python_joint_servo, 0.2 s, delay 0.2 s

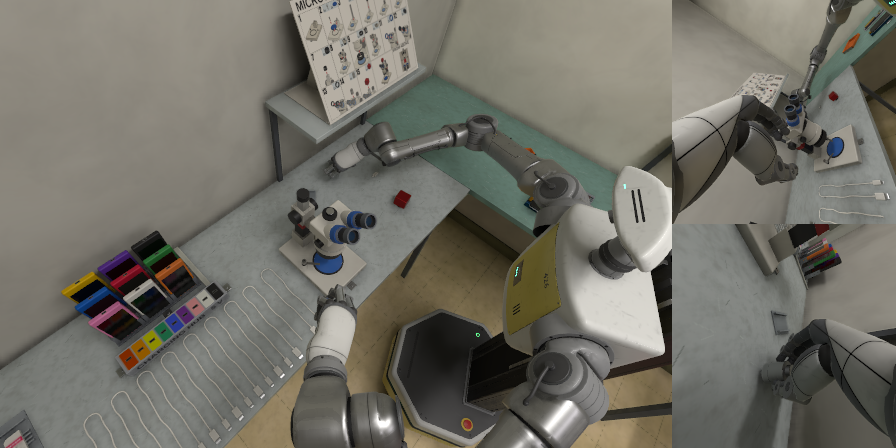R joints 43 64 -49 102 55 -42 -17, 738 -348 46, 44 -25 -86, 54 84 3, 27, tips 15 30 133, 26 73 135, 7 73 134, -11 44 63. L joints 37 61 12 117 117 -81 -40, 548 278 339, 37 -40 -84, 6 91 -41, 48, tips 13 -19 134, 25 -83 135, 7 -83 135, -11 -44 71. Torso joints 681. Base. Camera 501 491 995, 13 -54 -83, -94 -34 7
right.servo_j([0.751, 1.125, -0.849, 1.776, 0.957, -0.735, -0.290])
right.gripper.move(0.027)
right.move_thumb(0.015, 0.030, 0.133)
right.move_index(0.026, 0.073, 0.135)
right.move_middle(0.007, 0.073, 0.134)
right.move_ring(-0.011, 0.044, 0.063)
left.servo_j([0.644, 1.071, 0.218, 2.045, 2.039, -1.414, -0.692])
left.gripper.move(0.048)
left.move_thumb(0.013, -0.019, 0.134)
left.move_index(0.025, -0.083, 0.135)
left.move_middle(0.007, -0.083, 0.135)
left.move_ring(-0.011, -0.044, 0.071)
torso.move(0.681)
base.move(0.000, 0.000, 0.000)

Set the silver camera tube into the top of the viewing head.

right.servo_j([0.814, 1.181, -0.838, 1.923, 1.053, -0.775, -0.348])
right.gripper.move(0.012)
right.move_thumb(0.015, 0.046, 0.128)
right.move_index(0.025, 0.065, 0.133)
right.move_middle(0.007, 0.065, 0.131)
right.move_ring(-0.011, 0.045, 0.061)
left.gripper.move(0.047)
left.move_thumb(0.013, -0.018, 0.134)
left.move_middle(0.007, -0.082, 0.135)
